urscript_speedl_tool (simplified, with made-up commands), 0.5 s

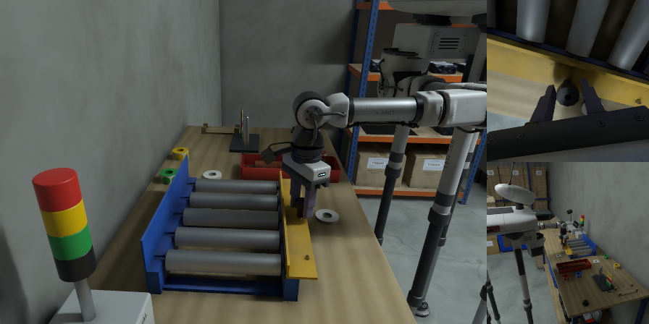R 133 412 658, 0 100 -1, -44 0 90, 40. Base. Camera 500, 0 42 91, 100 -1 0

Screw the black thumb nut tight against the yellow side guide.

speedl(in_tool([0.000, 0.000, -0.001, 0.00, -0.02, -2.07]), a=5)
rq_move(163)
set_base([0.000, 0.000, 0.000])
